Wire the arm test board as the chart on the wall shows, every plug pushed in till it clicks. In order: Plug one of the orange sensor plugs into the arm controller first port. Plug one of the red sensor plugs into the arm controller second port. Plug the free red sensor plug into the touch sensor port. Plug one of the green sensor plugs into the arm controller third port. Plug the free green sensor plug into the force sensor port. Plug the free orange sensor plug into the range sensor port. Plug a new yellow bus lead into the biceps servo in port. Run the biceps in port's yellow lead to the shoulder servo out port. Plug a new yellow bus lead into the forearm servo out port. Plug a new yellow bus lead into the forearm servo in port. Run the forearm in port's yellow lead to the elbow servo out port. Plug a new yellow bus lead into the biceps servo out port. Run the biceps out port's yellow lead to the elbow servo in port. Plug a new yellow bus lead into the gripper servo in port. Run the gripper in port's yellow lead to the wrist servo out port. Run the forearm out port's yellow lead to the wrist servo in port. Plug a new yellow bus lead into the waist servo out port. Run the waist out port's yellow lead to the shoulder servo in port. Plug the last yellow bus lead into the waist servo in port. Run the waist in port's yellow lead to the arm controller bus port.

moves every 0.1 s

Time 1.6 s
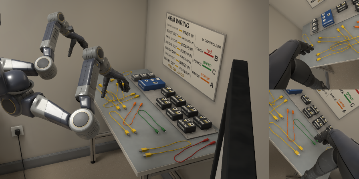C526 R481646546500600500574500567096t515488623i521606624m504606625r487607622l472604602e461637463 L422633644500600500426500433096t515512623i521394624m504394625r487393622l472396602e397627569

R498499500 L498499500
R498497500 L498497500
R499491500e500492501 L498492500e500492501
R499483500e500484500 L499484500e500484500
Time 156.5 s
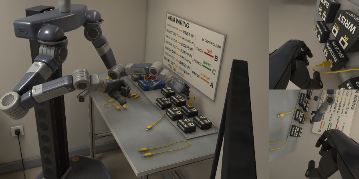C526 R500647528581553476529500596023t516520606i516574607m507543574r490540566l478539560e382645506 L577682616567569526460504591025t516481607i516425608m506456574r490460566l479461559e476671670

L453463498496493513500
L450466495494492516500
L451472489491490520500
L455480483488489523500
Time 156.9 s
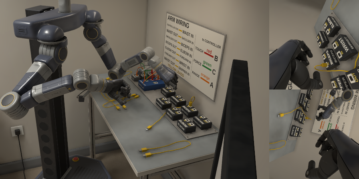C526 R500647528581553476529500596023t516520606i516574607m507543574r490540566l478539560e382645506 L556668613546585525448502586025t516481606i516425608m506456574r490460566l479461559e478670667

L465494474484489526500
L475508468481489528500
L480518465479490527500
L482523463478490525500
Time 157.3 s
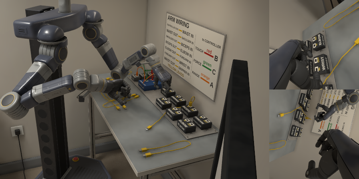C526 R500647528581553476529500596023t516520606i516574607m507543574r490540566l478539560e382645506 L542671599505600504435500576025t516481606i516425608m506456574r490460566l479461559e481668660

L483528463478490523500
L483531464478491520500
L484533467479492517500
L486535471482493515500
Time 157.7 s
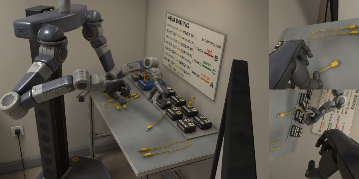C526 R500647528581553476529500596023t516520606i516574607m507543574r490540566l478539560e382645506 L533684582475593472425500566025t516481606i516425608m506456574r490460566l479461559e473673657

L489536478487495510500
L492535484491496506500
L495531491495498503500
L497525496
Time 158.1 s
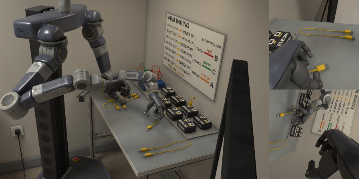C526 R500647528581553476529500596023t516520606i516574607m507543574r490540566l478539560e382645506 L529699573466584458422499562025t516481606i516425608m506456574r490460566l479461559e466675657

L498514499
hold
hold
hold
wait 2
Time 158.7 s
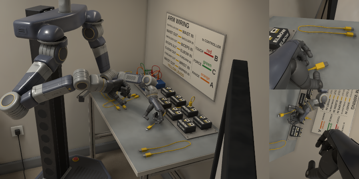C526 R500647528581553476529500596023t516520606i516574607m507543574r490540566l478539560e382645506 L529703573466584458421499562025t516481606i516425608m506456574r490460566l479461559e465676657

L500499502
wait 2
L500499501
hold
L499500500t500497500i500504500
L497506496t501496500i501505500
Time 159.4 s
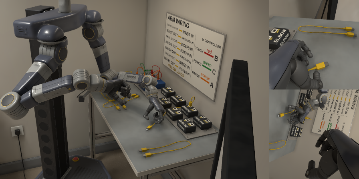C526 R500647528581553476529500596023t516520606i516574607m507543574r490540566l478539560e382645506 L529702573466584458421499562024t516480606i516426608m506456574r490460566l479461559e465676657

L494512492500499500500i501505500
L494514493500498499500t500498500i500505500
L497513497i500505500
L498509500499499500500t500497500i500505500
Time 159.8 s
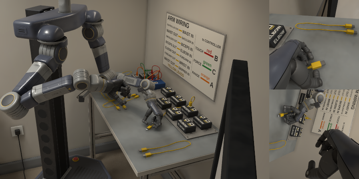C526 R500647528581553476529500596023t516520606i516574607m507543574r490540566l478539560e382645506 L527708570467584457420500561017t517476606i517433608m506456574r490460566l479461559e463676657

L499506501i501505500
L500503501t501496500i501505500
Lt501496500i501505500
Lt500496500i500505500
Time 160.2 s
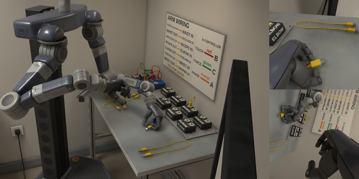C526 R500647528581553476529500596023t516520606i516574607m507543574r490540566l478539560e382645506 L527710570467584456420500560010t517472607i518439608m506456574r490460566l479461559e463676657

Lt500496500i500505500
Lt500496500i500505500
Lt500499499i500502499
Lt501493497i502508496m500500498r500500498l500500499
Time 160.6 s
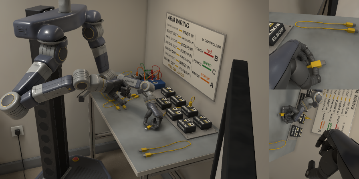C526 R500647528581553476529500596023t516520606i516574607m507543574r490540566l478539560e382645506 L527710570467584456420500560006t517470607i518442609m506456574r490460566l479461559e463676657

Lt501487494i502512493m500500497r500500497l501500497
L499498501t502486493i503514492m500500497
L499492501t501486493m500500497r500500497l501499497
L500484502m500500497r500500497
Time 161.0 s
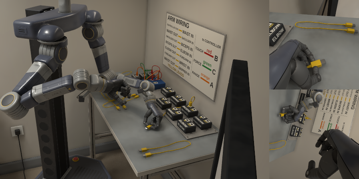C526 R500647528581553476529500596023t516520606i516574607m507543574r490540566l478539560e382645506 L527709570467584456420500560004t518468607i518442609m507456570r490460563l479461556e463676657

L501474504502501499500m500500497l500500498
L501467507504502497500m500500497r500500497l500500498
L503461512507503494500e514495501
L505458517511505490500i503515491m500500497r500499497l500499498e520493501
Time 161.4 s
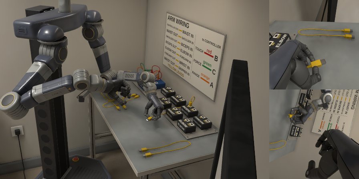C526 R500647528581553476529500596023t516520606i516574607m507543574r490540566l478539560e382645506 L528695573471588462422500562004t518468607i518442609m507456567r490460560l479460554e466675657

L507459523515507486500
L509463528518508484500
L510469532519509482500m500499498r500499498l500499499
L511476535519509480500
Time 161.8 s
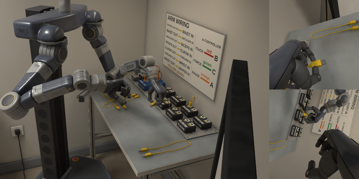C526 R500647528581553476529500596023t516520606i516574607m507543574r490540566l478539560e382645506 L533680585491599488429502571004t518468607i520442609m507456564r490459557l478459552e475672658

L512483536519509479500
L513488537518509479500r500498499l500499499
L514493538517509478500
L515499538516508477500
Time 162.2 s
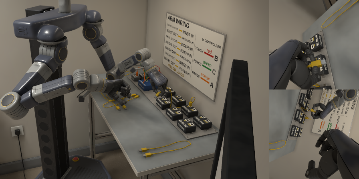C526 R500647528581553476529500596023t516520606i516574607m507543574r490540566l478539560e382645506 L541674602525596513441504581004t518468607i520442609m507455563r490457556l478458551e474672662

L516505538515508477500
L517510537513508478500
L518515533511506480500
L518518529509505482500
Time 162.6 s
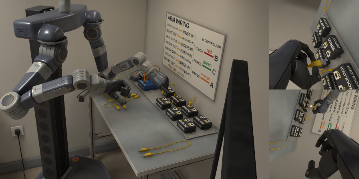C526 R500647528581553476529500596023t516520606i516574607m507543574r490540566l478539560e382645506 L550677618556578526452506587004t518468607i520442609m507455563r490457556l478458551e458678667

L517521524507504486500
L516522519505503491500
L514520513502502495500
L511516509
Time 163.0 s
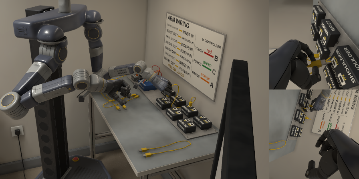C526 R500647528581553476529500596023t516520606i516574607m507543574r490540566l478539560e382645506 L558686626569567528457506590004t518468607i520442609m507455563r490457556l478458551e449679667

L505509505
hold
hold
hold
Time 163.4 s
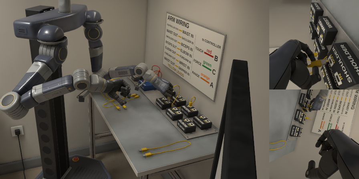C526 R500647528581553476529500596023t516520606i516574607m507543574r490540566l478539560e382645506 L560689627569567528457506590004t518468607i520442609m507455563r490457556l478458551e449679667

Lt502487493
hold
L499500500
hold
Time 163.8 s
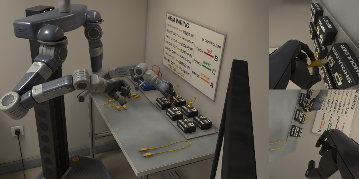C526 R500647528581553476529500596023t516520606i516574607m507543574r490540566l478539560e382645506 L560689627569567528457506590004t519468607i520442609m507455563r490457556l478458551e449679667

hold
hold
L500503502502501497500
L500507502504502494500
L499508501503502496500
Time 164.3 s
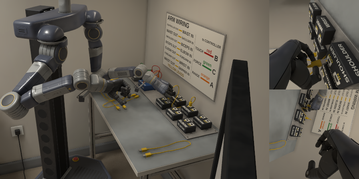C526 R500647528581553476529500596023t516520606i516574607m507543574r490540566l478539560e382645506 L560690628572563529459505591004t519468607i520442609m507455563r490457556l478458551e446680667

L499506501
L500504501
L500503502
L499502501
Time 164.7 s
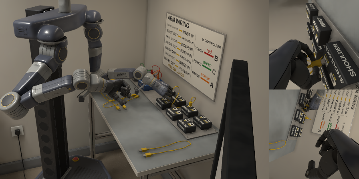C526 R500647528581553476529500596023t516520606i516574607m507543574r490540566l478539560e382645506 L560692628573562529460505591004t519468607i520442609m507455563r490457556l478458551e445680667

L498503500
L497504500
L496504499
L495504499
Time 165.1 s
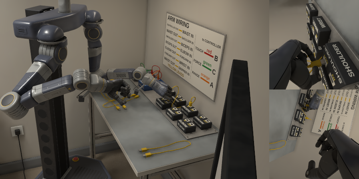C526 R500647528581553476529500596023t516520606i516574607m507543574r490540566l478539560e382645506 L559693627573562529459505591004t518468607i520442609m507455563r490457556l478458551e445680666

L495505499
hold
hold
hold
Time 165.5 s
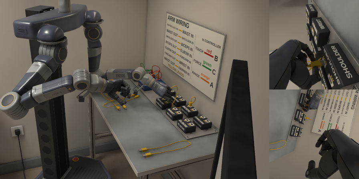C526 R500647528581553476529500596023t516520606i516574607m507543574r490540566l478539560e382645506 L558693627573561529460505591004t518468607i520442609m507455563r490457556l478458551e444680666

L497503501498500500500t503482489i503519487
L496503501496500499500t503481489
L496505501496500499500t502480488i504521486
L497506501497500499500
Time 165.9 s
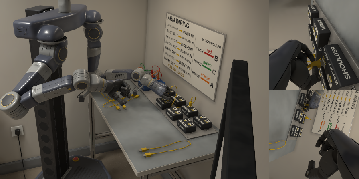C526 R500647528581553476529500596023t516520606i516574607m507543574r490540566l478539560e382645506 L558693627575561526460510591004t517468607i518442609m507455563r490457556l478458551e441680665

L498508501
L498510501
L498510501
L498511502
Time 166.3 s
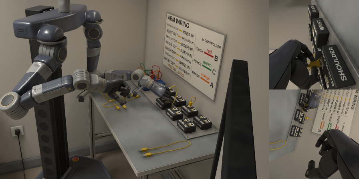C526 R500647528581553476529500596023t516520606i516574607m507543574r490540566l478539560e382645506 L558695627575561526460512591004t515467607i518441610m507455563r490457556l478458551e440680665

L498512502
L498513502
L498513502
L498512502
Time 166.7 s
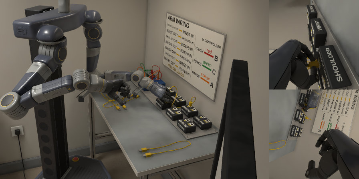C526 R500647528581553476529499596023t516520606i516574607m507543574r490540566l478539560e382645506 L558697627575561525460512591004t514466606i518441610m507455563r490457556l478458551e439680665

hold
hold
L499503501500500501500t505484492i504519487r500500501l501501501
L499498501500500500500t504494497i502507493m500501504r500501502
L499497501t502507500i499491497m500500506r500502505l501503505
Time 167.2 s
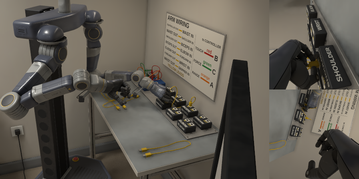C526 R500647528581553476529500596023t516520606i516574607m507543574r490540566l478539560e382645506 L558696627575561526460512591004t515467606i518441610m507456564r490457557l478459551e439680665

L498496501t501513501i498486498m500502508r500502508l501502508
L495489500t501514501i498485499m500501507r500502508
L491481500i499491500m500500505r500501507
L486474501500500502500t501503500i500498500r500500503
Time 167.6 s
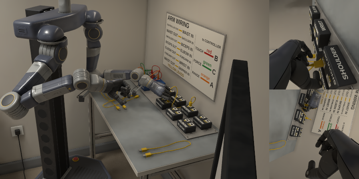C526 R500647528581553476529500596023t516520606i516574607m507543574r490540566l478539560e382645506 L556692627576560526460512591024t516480607i516426607m507457573r490460566l479461559e438680665

L482468503499499504500
L477461505498497509500t500499500r500500499
L472457507497495515500
L469459508496494518500
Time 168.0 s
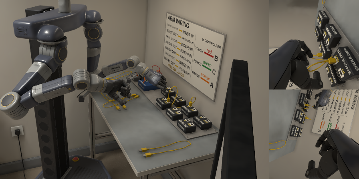C526 R500647528581553476529500596023t516520606i516574607m507543574r490540566l478539560e382645506 L546676629566571527455508589024t517480607i517426608m507456574r490460566l479461559e442680666

L469464506496493519500
L470472502496494517500e544493511
L473480498497495513500
L483490498498497508500
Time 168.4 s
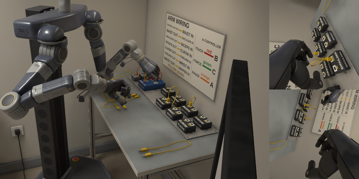C526 R500647528581553476529500596023t516520606i516574607m507543574r490540566l478539560e382645506 L532664630545585527447501585023t517480607i517427608m507456574r490460566l479461559e458678669

L494496499
L499499501
hold
B501499500
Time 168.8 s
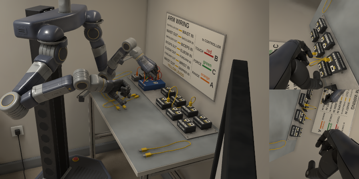C526 R500647528581553476529500596023t516520606i516574607m507543574r490540566l478539560e382645506 L530663630542587527446500584023t517480607i517427608m507456574r490460566l479461559e461677669

B508496500
B520489500
B533481500
B542476500
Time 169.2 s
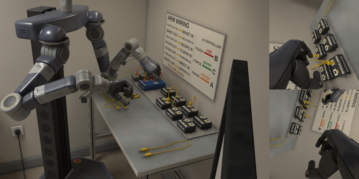C526 R505646523581552475529500596023t516520606i516574607m507543574r490540566l478539560e389645499 L536663624543586526446501584023t517480607i517427608m507456574r490460566l479461559e467677662

B545475499
B542477499
B533481500
B519489500
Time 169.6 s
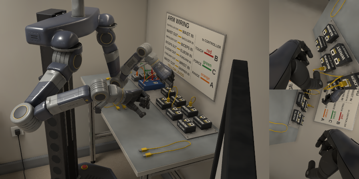C526 R521648505581553476529499596023t516520606i516574607m507543574r490540566l478539560e403645484 L552664607542587527446499584023t517480607i517427608m507456574r490460566l479461559e481677647

hold
hold
hold
hold
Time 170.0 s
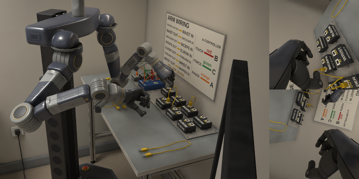C526 R520646506581553475529500596023t516520606i516574607m507543574r490540566l478539560e403645483 L551663607543586527446501584023t517480607i517427608m507456574r490460566l479461559e482677646

hold
hold
hold
hold
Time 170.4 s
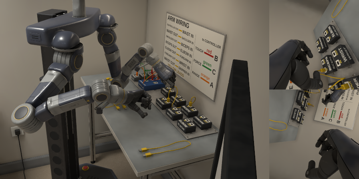C526 R522647505581553476529499596023t516520606i516574607m507543574r490540566l478539560e404645483 L553663606542587527446500584023t517480607i517427608m507456574r490460566l479461559e483677646

hold
hold
Li500499501
Lt501503506i499494508
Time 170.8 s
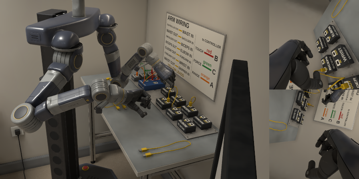C526 R521647505581553475529500596023t516520606i516574607m507543574r490540566l478539560e404645483 L552663606542587527446500584023t517480607i517426608m507456574r490460566l479461559e483677646

Lt503513515i498483516
Lt501524516i498474514
Lt498528510i500479508
Lt499519503
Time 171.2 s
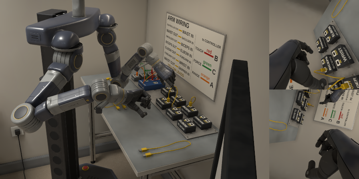C526 R521647505581553475529500596023t516520606i516574607m507543574r490540566l478539560e404645483 L552663606542587527446500584059t518502624i514400624m507456574r490460566l479461559e483677646

Lt498509499i501495499
Lt498503499i500497499
hold
hold
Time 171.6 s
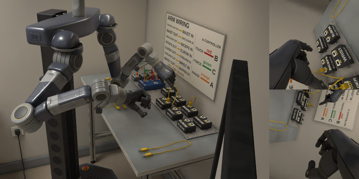C526 R521647505581553475529500596023t516520606i516574607m507543574r490540566l478539560e404645483 L552663606542587527446500584071t515512623i515394624m507456574r490460566l479461559e483677646

L498499494496501505500t500491501i500512502
L497498486493502511500t500485501i500518502
L495500476491503514500t500485501i500516501
L492503466490503516500t500488500i500511500
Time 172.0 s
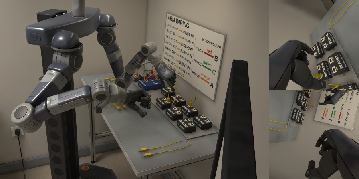C526 R521647505581553475529500596023t516520606i516574607m507543574r490540566l478539560e404645483 L551663600530593518449500586050t515498624i515411626m507456574r490460566l479461559e490675646

L490506457489503517500t500487500i500511500
L489508450489503518500t500486500i500512500
L488510447489504519500t500490500i500508500m500500499r500500499
L488512446489504519500t500499500i500502500m499500500r499500500
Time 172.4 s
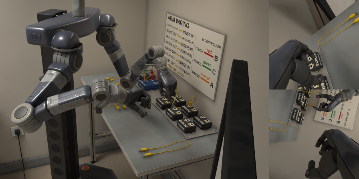C526 R521647505581553475529500596023t516520606i516574607m507543574r490540566l478539560e404645483 L545667578503600503453499588029t515483624i515424626m507456574r490460566l479461559e498671640

L488513446490503518500t500498500i500501500
L488515445490503517500t501492499i501512498m500500499r500500499l500500499
L488517445490503517500t500498500i500501500m500500501r500499500l500501500
L488518446490503517500
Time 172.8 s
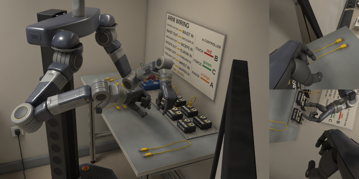C526 R521647505581553475529500596023t516520606i516574607m507543574r490540566l478539560e404645483 L538674552475596490458499591020t515479624i516430625m506456573r490460565l479461559e502669631

L488521447491503516500m500500501r500500501l500500501
L488523449492502516500
L489525454492502514500
L491526459493502512500
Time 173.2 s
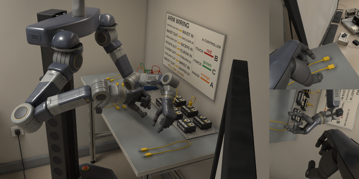C526 R521647505581553475529500596023t516520606i516574607m507543574r490540566l478539560e404645483 L532684529451585481462499593026t515482625i515425626m506456574r490460566l479461560e504665622

L493527466495501509500
L494527474496500505500
L496526484498500502500
L498522492
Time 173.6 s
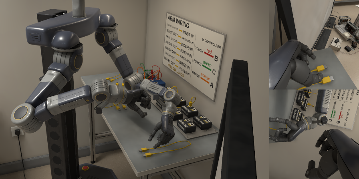C526 R521647505581553475529500596023t516520606i516574607m507543574r490540566l478539560e404645483 L528695517442578479464499593026t515482625i515425626m506456574r490460566l479461560e504663614

L499513498499499499500
L499505501
hold
hold
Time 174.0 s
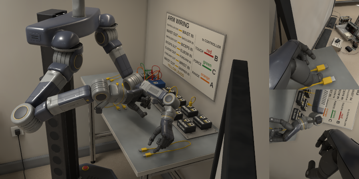C526 R521647505581553475529500596023t516520606i516574607m507543574r490540566l478539560e404645483 L528699516442579478464500593026t515482625i515425626m506456574r490460566l479461560e503663614

hold
hold
L495505498t500493500i500505500
L491511496
L492514497i500506500
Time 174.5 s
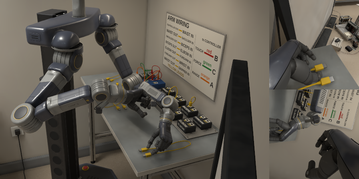C526 R521647505581553475529500596023t516520606i516574607m507543574r490540566l478539560e404645483 L526702514442579478464500593019t515476625i515429626m506456574r490460566l479461560e502663613

L496513498t500495500i500506500
L498510500t500495500i500506500
L499505501i500506500
L499502501t500495500i500506500
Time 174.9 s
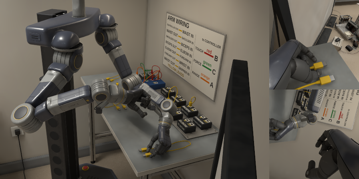C526 R521647505581553475529500596023t516520606i516574607m507543574r490540566l478539560e404645483 L525706514443579478464500593010t515471625i516436626m506456574r490460566l479461560e501664613

Lt500496500i500506500
Lt500495500i500506500
Lt500495500i501506500
Lt500496499i501505499
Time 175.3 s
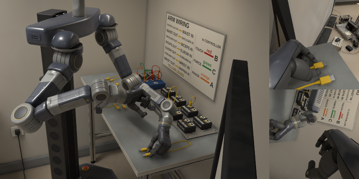C526 R521647505581553475529500596023t516520606i516574607m507543574r490540566l478539560e404645483 L525706514443579478464500593005t515468625i516440627m506456574r490460566l479461560e501664613

Lt501490497i502511496m500500498r500500498l500500498
Lt502484494i503516493m500500497r500500497l501500497
Lt502482493i503517493m500500497r500500497
L499498501t502481493i503518493m500500497r500500497l501499497
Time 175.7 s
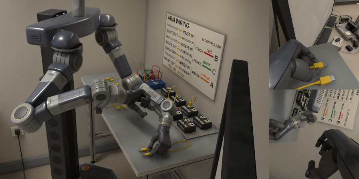C526 R521647505581553475529500596023t516520606i516574607m507543574r490540566l478539560e404645483 L525706514443579478464500593003t515467624i517442626m506456571r490460563l479461557e501664613

L500491502t502482494m500500497r500500497
L501482503m500500497r500500497l500500498
L503472505501499498500m500500497r500500497l500500498
L506465508502499494500
